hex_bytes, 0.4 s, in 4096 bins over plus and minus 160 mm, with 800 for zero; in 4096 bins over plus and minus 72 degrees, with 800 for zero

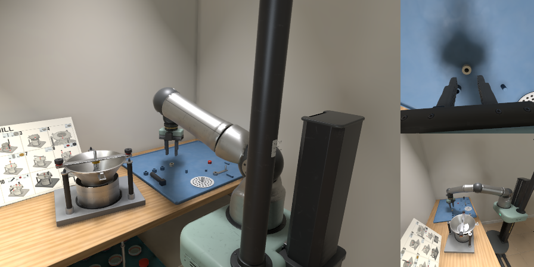R -130 486 1254, 1 100 0, 98 -1 -21, 36. Base. Camera 567, 1 29 96, 100 -2 0

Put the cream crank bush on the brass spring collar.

8118038298017F97F3AC6800800800
